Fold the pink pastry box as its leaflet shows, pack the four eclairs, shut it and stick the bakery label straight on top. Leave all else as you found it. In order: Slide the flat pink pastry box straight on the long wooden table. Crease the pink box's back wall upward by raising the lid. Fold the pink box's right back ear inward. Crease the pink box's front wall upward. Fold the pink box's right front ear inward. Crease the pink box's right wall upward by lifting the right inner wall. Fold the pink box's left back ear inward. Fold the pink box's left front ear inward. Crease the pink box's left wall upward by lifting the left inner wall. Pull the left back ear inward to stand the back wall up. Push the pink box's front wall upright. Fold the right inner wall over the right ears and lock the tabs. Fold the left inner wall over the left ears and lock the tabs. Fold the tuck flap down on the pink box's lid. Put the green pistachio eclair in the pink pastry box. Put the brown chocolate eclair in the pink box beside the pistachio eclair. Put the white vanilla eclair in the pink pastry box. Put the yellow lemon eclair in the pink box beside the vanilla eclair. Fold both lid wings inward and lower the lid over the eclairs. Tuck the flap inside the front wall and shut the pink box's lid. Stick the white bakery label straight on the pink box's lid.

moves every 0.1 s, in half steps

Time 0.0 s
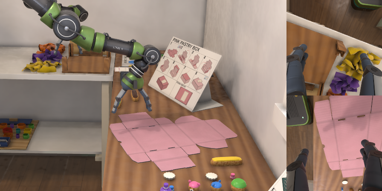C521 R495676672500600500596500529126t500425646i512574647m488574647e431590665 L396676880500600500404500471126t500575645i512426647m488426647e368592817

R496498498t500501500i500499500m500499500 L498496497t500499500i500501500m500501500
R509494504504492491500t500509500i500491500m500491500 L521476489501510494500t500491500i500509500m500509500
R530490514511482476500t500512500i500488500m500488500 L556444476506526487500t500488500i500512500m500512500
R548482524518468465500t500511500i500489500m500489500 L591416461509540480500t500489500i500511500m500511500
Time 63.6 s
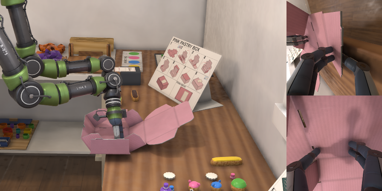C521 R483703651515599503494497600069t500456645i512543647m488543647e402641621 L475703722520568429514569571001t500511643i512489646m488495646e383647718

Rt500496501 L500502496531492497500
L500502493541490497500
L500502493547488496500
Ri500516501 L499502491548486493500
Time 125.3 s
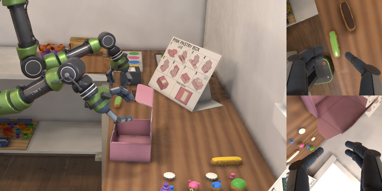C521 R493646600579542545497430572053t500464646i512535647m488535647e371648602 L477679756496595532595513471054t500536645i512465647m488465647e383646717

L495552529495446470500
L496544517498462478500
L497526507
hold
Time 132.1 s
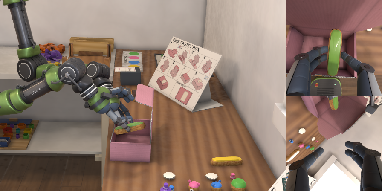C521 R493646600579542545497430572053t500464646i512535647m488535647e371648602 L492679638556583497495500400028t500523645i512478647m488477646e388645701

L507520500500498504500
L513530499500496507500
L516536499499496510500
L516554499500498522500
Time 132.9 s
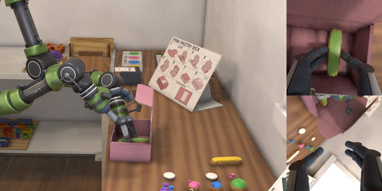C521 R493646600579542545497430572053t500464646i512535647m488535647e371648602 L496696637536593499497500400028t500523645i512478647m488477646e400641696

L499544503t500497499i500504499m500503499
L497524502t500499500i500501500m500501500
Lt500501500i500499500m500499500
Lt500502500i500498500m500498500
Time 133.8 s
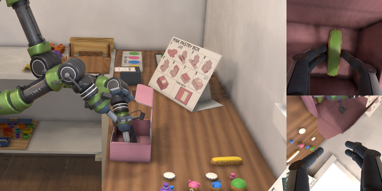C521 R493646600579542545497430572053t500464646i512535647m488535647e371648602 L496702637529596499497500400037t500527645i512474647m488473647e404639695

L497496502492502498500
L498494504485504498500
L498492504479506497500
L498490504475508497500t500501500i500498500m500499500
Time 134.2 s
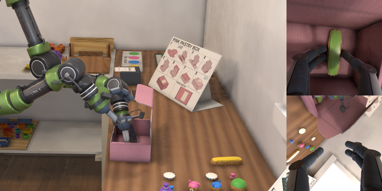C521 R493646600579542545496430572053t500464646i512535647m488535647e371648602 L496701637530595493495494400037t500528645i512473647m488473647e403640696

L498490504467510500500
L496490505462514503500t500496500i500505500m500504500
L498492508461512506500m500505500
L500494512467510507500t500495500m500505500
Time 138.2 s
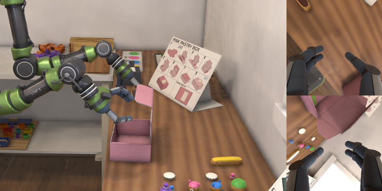C521 R493646600579542545496430572053t500464646i512535647m488535647e371648602 L493679729530594520581487442054t500536645i512466647m488465647e378647714

L512498675503438512500
L513498677503438512500
L513496677501440513500
L513496677500440512500
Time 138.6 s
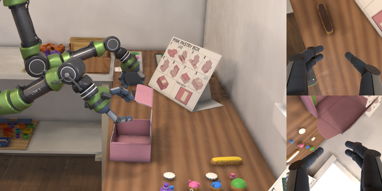C521 R493646600579542545497430572053t500464646i512535647m488535647e371648602 L495679756515595528596493472054t500536645i512466647m488465647e388646718

L513502672500440512500
L510526657499442510500
L509550632499448510500
L506548587499464506500
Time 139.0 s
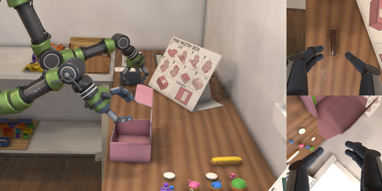C521 R493646600579542545497430572053t500464646i512535647m488535647e371648602 L496684781500596529600499503054t500536645i512466647m488465647e400642726

L503530546
hold
hold
hold
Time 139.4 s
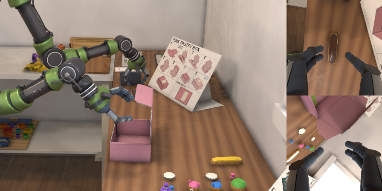C521 R493646600579542545496430572053t500464646i512535647m488535647e371648602 L497686784498596529600499508054t500536645i512466647m488465647e403640729

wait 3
L499498498
hold
L498498497
hold
hold
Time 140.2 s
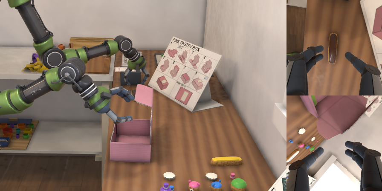C521 R493646600579542545497430572053t500464646i512535647m488535647e371648602 L497686784498596529600499508054t500536645i512466647m488465647e403640729

hold
L497522502i500501500
L495546503500498500500t500496499i500504499m500503499
L493568504t500498500i500501500m500502500
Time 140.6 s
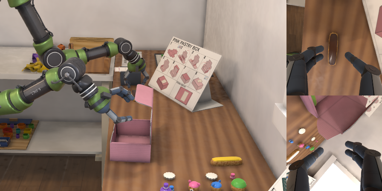C521 R493646600579542545497430572053t500464646i512535647m488535647e371648602 L497690784498596529600500509051t500534645i512467647m488466646e403640729

L493572504500496500500t500497500i500503500m500503500
L495568503m500502500
L497556502t500497500i500503500
L498536501t500500501i500501500m500500501
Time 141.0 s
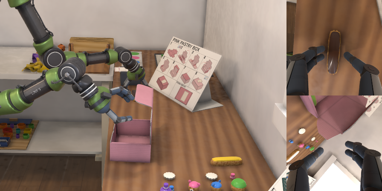C521 R493646600579542545497430572053t500464646i512535647m488535647e371648602 L496701785497596529599500510046t500532645i512469647m488468646e403640729

L497518499t500499500m500501500
hold
Lt500496500i500505500m500505500
Lt500495500m500505500
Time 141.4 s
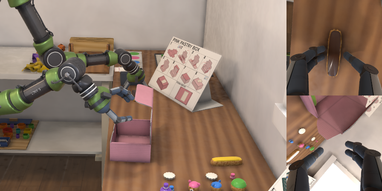C521 R493646600579542545497430572053t500464646i512535647m488535647e371648602 L496703785497596529599500510043t500530645i512471647m488470647e403640729

Li500505500m500505500
Lt500495500i500505500m500505500
Lt500495500i500505500m500505500
Lt500495500i500505500m500505500
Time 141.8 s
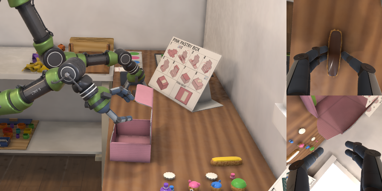C521 R493646600579542545497430572053t500464646i512535647m488535647e371648602 L496703785497596529599500510031t500525645i512477647m488476647e403640729

Lt500495500i500505500m500505500
Lt500499500i500501500m500501500
Lt500496499i500503499m500502499
Lt500494498i500505498m500504499
hold
Lt500494498m500505499
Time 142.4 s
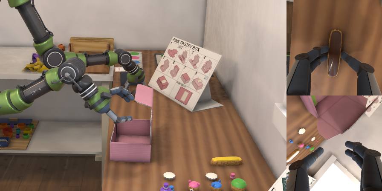C521 R493646600579542545497430572053t500464646i512535647m488535647e371648602 L496703785497596529599500510028t500523645i512478647m488478647e403640729

Li500505499
hold
hold
hold
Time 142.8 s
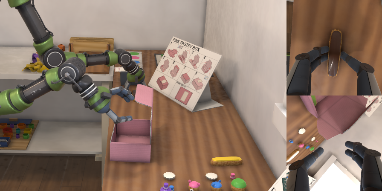C521 R493646600579542545497430572053t500464646i512535647m488535647e371648602 L496703785497596529599500510026t500522645i512479647m488479647e403640729

hold
L497496499
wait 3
L497484499
L497466499
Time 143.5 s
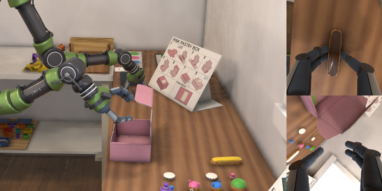C521 R493646600579542545497430572053t500464646i512535647m488535647e371648602 L496702785498596529599500510026t500522645i512479647m488479647e403640729

L499426498500502500500
L498392489501506502500
L496384460503518501500
L493398422506532501500
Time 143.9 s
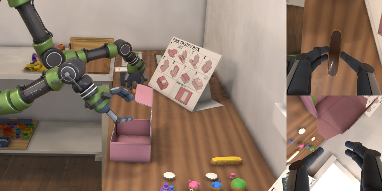C521 R493646600579542545497430572053t500464646i512535647m488535647e371648602 L496689784498596530600500507026t500522645i512479647m488479647e402641728

L489432386507544500500
L488460363509550499500
L486480352509552499500
L487488347509552499500
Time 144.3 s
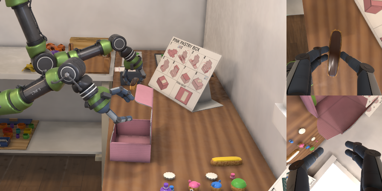C521 R493646600579542545497430572053t500464646i512535647m488535647e371648602 L495680764507594533598500482026t500522645i512479647m488479647e394644721

L487490347508552497500
L487490347508552497500
L487490349507552496500
L487490349507554496500
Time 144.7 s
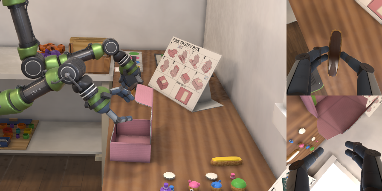C521 R493646600579542545497430572053t500464646i512535647m488535647e371648602 L493678740518592535589500454026t500522645i512479647m488479647e384646715

L487492349507554496500
L487492349506552494500
L488490348506552494500
L488492348506552494500
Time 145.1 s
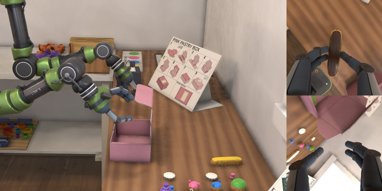C521 R493646600579542545497430572053t500464646i512535647m488535647e371648602 L492677716530590532572500431026t500522645i512479647m488479647e378647712

L491492349505552492500
L491498349503552493500
L494500350503552493500
L497504350503552493500
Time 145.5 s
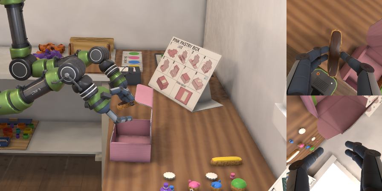C521 R493646600579542545497430572053t500464646i512535647m488535647e371648602 L491677691542588524549501413026t500522645i512479647m488479647e377647711

L501506350502554492500
L502508351502554492500
L502508351501554490500
L502508351499552491500
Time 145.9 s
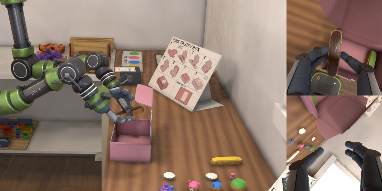C521 R493646600579542545497430572053t500464646i512535647m488535647e371648602 L491678667551585512522501402026t500522645i512479647m488479647e380647708

L502508351499548491500
L502506359498544494500
L501504397500530496500
L498500442498518497500
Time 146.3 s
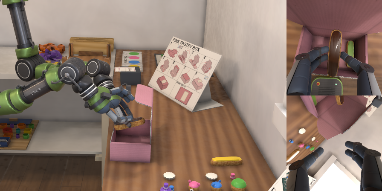C521 R493646600579542545497430572053t500464646i512535647m488535647e371648602 L492679644556583499498501400026t500522645i512479647m488479647e386646703

hold
L498498497
hold
hold
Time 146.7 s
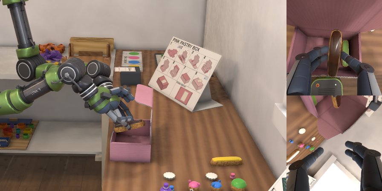C521 R493646600579542545497430572053t500464646i512535647m488535647e371648602 L492679642556583497495500400026t500522645i512479647m488479647e387645703

L506510501499498503500
L511522498502496506500
L515530498501494509500
L515536498500492512500
